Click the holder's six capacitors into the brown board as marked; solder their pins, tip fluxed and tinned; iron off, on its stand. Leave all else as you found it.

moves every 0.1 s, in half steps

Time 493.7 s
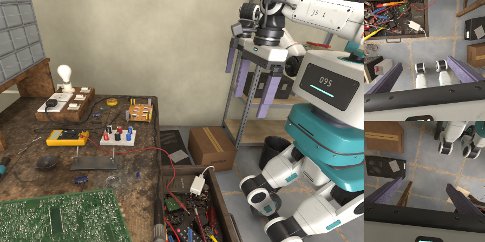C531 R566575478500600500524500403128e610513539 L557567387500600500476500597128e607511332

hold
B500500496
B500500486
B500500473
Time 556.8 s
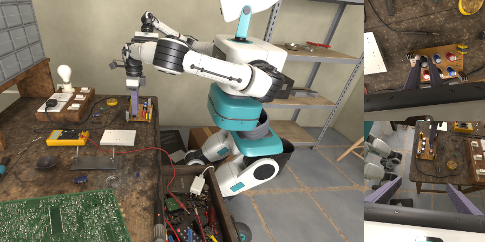C531 R455584527505579439400500491128e516566587 L458617450500600500490500600020e497536387

L498506498
hold
L500502500
hold
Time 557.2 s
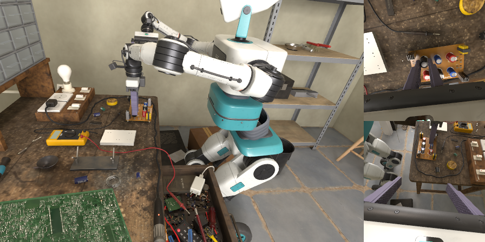C531 R455584527505579439400500491128e516566587 L457618450500600500490500600020e497537387

hold
L500508500
L500516500
L500524500
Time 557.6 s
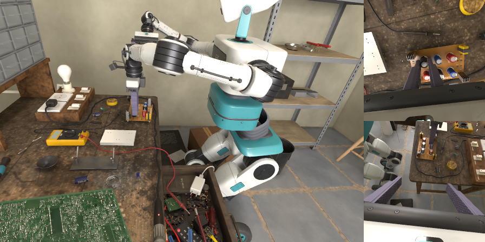C531 R455584527505579439400500491128e516566587 L457619450500600500490500600020e497537387

L500528500
L500524500
hold
hold
L500518500
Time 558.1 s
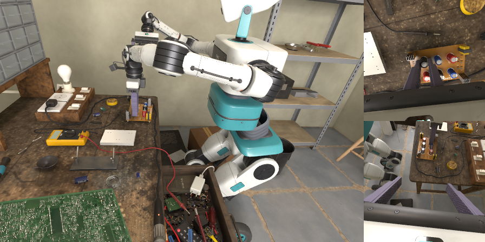C531 R455584527505579439400500491128e516566587 L457619450500600500490500600020e497538388

L500512500
L500506500
L500502500500500500510e502492502
L500500500500500500507
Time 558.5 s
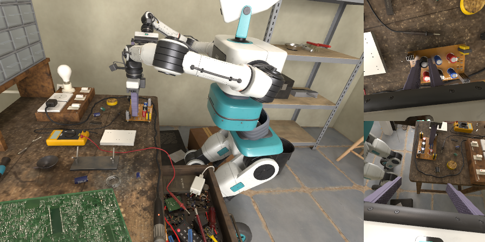C531 R455585527505579439400500491128e516566587 L457619450500600500490500600020e497537388

hold
hold
hold
hold
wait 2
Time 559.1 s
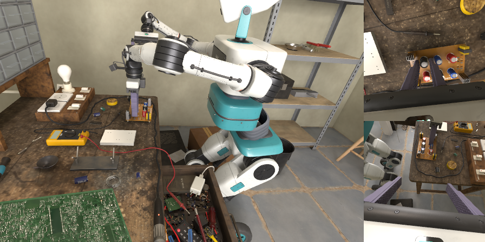C531 R455584527505579439400500491128e515566587 L457619450500600500490500600027e497537388

L500482500
L500464500
L500448502500494500500
L501442504500488500540
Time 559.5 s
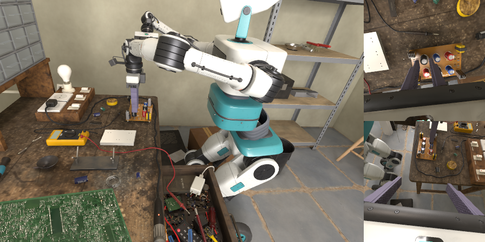C531 R455584527505579439400500491128e515566587 L457612450500600500488500599027e498534387

L501456508500472500540
L504476514500456500540e502480516
L504494518500446498540e502484518
L505502520500440500540e501488520
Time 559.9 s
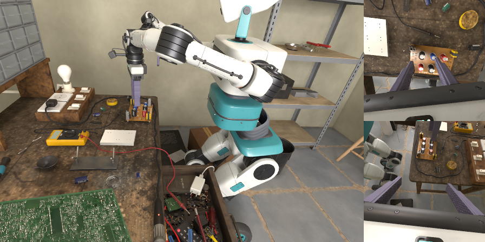C531 R455584527505579439400500491128e516566587 L458606453500600500459500591068e499529390

L505504520500438500540e500492518
L505504520500438500532e500492518
L502504518500436500500e501490520
L505504520500436500500
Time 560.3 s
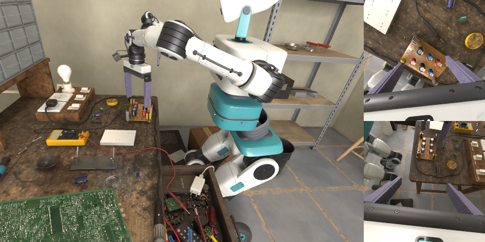C531 R455584527505579439400500491128e516566587 L459607456500600500425500566120e499527395

L505504520500438500500
L505504520500438500500
L505504520500438500500
L504504518500440502500e505486520
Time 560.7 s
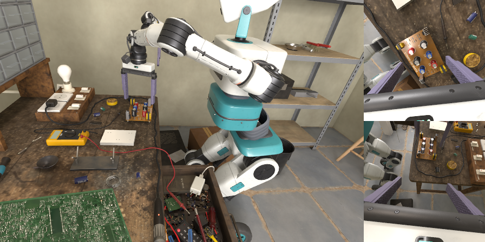C531 R455584527505579439400500491128e516566587 L460608461500600499402501518120e499526399

L502502516502450502500
L501502510502466500500
L501502506500482500500
hold
